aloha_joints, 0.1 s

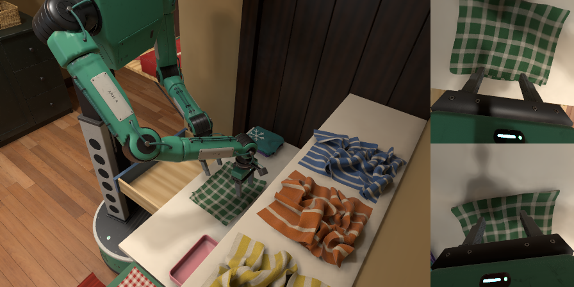R joints 40 10 -69 62 37 -72 64, 594 -51 865, 10 -2 -100, -24 -97 -1, 70. L joints -1 2 -40 91 -9 -70 28, 437 -3 861, 36 -8 -93, -25 -97 -1, 70. Torso joints 925. Base. Camera 810 -865 1812, -30 69 -66, 91 41 3
[-0.015, 0.042, -0.706, 1.585, -0.159, -1.215, 0.491, 0.64, 0.693, 0.182, -1.199, 1.087, 0.642, -1.253, 1.126, 0.63, 0.925, 0.000, 0.000, 0.000]

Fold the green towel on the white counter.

[-0.006, 0.034, -0.705, 1.533, -0.163, -1.174, 0.497, 0.57, 0.685, 0.164, -1.200, 1.038, 0.634, -1.219, 1.112, 0.56, 0.925, 0.000, 0.000, 0.000]
